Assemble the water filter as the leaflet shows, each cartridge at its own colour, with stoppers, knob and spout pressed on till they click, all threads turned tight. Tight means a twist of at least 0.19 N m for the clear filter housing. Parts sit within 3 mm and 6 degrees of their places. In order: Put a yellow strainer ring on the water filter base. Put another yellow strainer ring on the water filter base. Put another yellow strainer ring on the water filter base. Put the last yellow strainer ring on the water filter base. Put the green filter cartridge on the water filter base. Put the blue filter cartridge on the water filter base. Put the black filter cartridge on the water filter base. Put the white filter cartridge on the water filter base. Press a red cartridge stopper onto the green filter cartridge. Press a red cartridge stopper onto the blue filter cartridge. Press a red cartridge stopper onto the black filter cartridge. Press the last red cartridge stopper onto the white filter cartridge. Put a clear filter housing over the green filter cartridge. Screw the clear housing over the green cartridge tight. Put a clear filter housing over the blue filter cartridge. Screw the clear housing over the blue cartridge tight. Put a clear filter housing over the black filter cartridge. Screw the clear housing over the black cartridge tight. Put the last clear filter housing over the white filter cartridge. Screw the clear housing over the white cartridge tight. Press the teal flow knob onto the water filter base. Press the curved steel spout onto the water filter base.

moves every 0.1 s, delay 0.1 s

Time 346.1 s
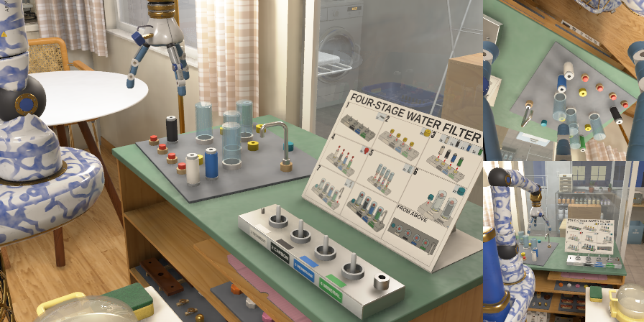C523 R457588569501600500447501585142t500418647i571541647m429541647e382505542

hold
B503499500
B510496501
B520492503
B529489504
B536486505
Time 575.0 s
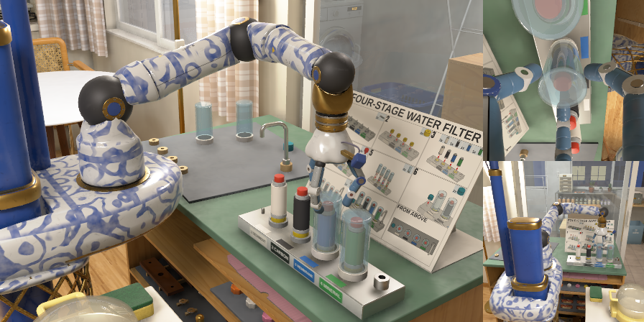C523 R541628496500600500400500500055t500464647i530517647m470517646e502563567

R500499500499442499500i501501500e496488498
R500499500500442499500i501501500
R499500500500442500500m499501500e496486495
R500500500500442500500
R500500500499442500500e495486495
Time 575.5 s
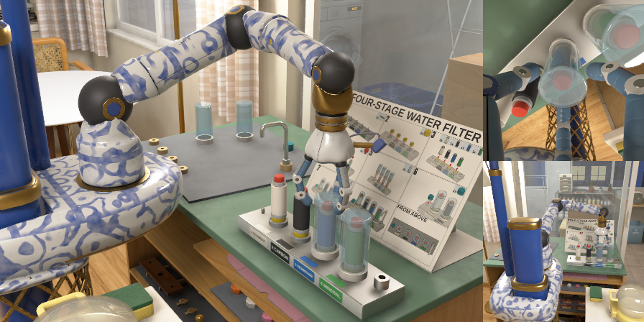C523 R541628496500600500450500413059t500462647i532519647m468518646e500556566

R500499500499442499500
R500499501500442499500e494485494
R500499500500442500500
R500500500500442500500
R500499500500443500500e494484491
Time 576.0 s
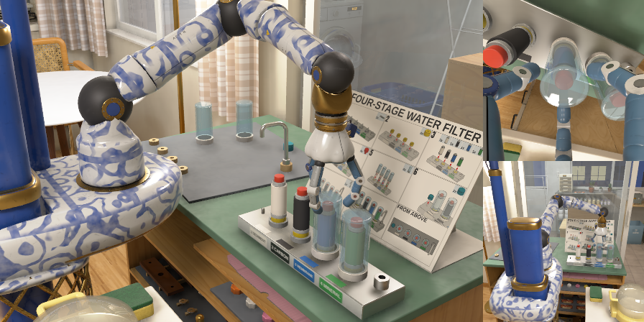C523 R541628496501600500543500410059t500462647i532519647m467519646e497548562

R499499500499443500500
R500500500499442500500e493486490
R500499500500442500500
R500499500500442500500e493485487
R500499500500442499500
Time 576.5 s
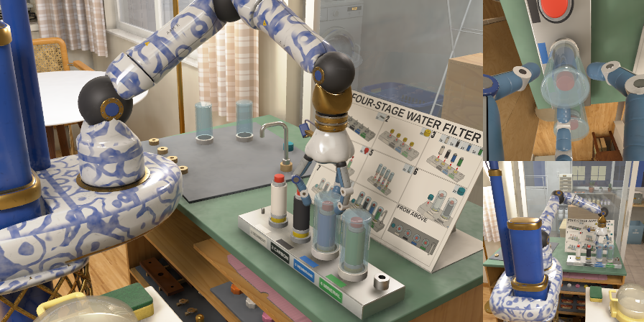C523 R541628496500600500600500504059t500462647i532519647m467519646e493539556

R499500500500442500500e493487487
R499499500500442500500
R500499501500443500500
R500499500500447499500e493489487
R500499500500466499500
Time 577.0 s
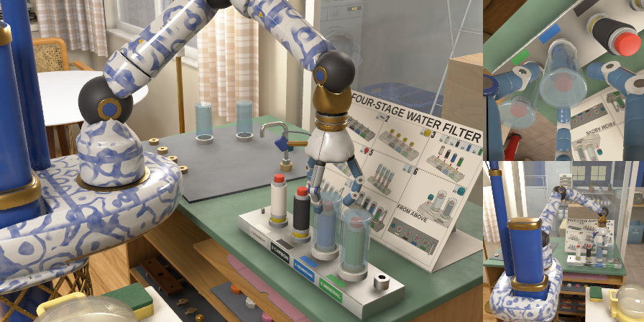C523 R541628496500600500545500589059t500462647i532519647m467519646e489531548

R500500500500487500500
R500500500
hold
Rt500503500i498499500m502498500
R501500500t500505500i496498500m504497500
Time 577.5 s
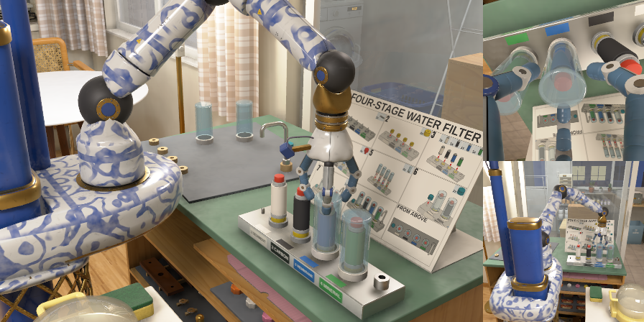C523 R541627496500600500516500599059t500462647i532519647m467519646e488530547

R502500500499500500500t500505500
Rt500505500i496498500m504498500
Rt500499500i496498500m504498500
Rt500501500i499499500m501500500
Rt500507498i492495498m508495498
Rt500514495i485491494m514491494
R500500500500504500500t500518494i480489492m519488492
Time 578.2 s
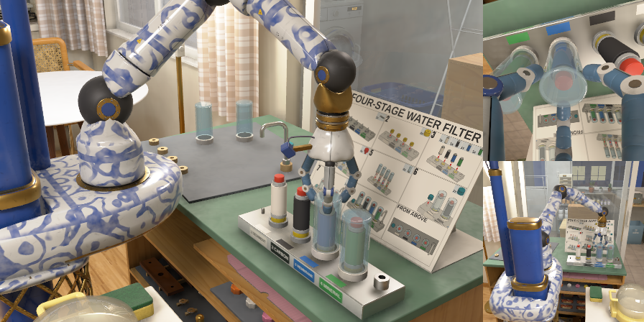C523 R542627496500600500516500599049t500467647i528516647m472516647e488530547

R500500500500524500500
R500500500500545500500t500516495i481489492e506509512
R500500500500556500500
R500500500500558500500e508514516
R500500500500558500500
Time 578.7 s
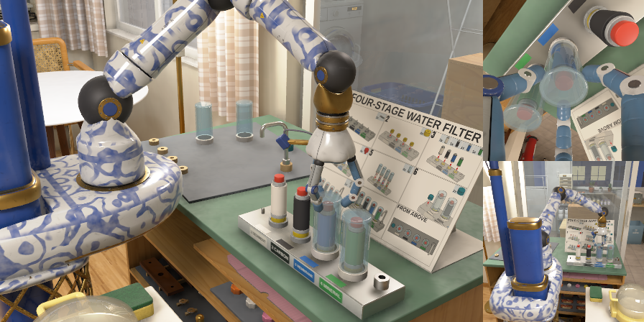C523 R542628496500600500573500569048t500468646i528516646m473516646e490533551

R500500500500558500500e508516514
R500500500501558500500
R500500500500558500500e508517513
R500500500500558500500
R500500500500558500500e508517511
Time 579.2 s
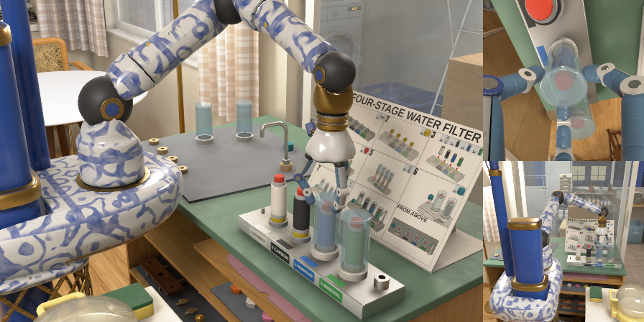C523 R542628496500600499595500469048t500468646i527516646m473516646e494542558

R500500499501558500500
R500500500500558500500e507517509
R500500500500558500500
R500501500500558500500e506517508
R500501499500559500500
